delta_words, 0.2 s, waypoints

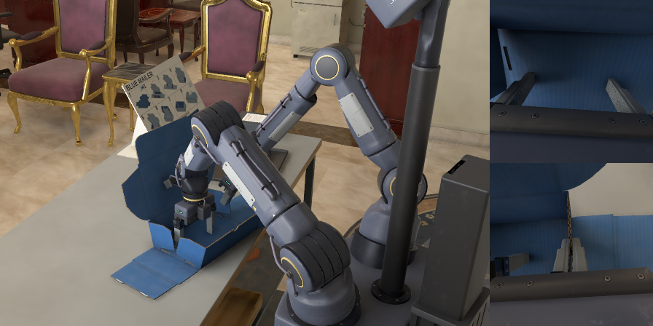R -35 884 1565, -37 89 26, 58 0 81, 3. L -115 930 1434, 0 100 0, 64 0 77, 110. Base. Camera 945, 1 44 90, 100 -2 0

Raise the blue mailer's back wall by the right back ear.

R down 5 near 2 tipnear 1 open 1 L left 3 down 10 near 1 ccw 1 open 1 B500500501
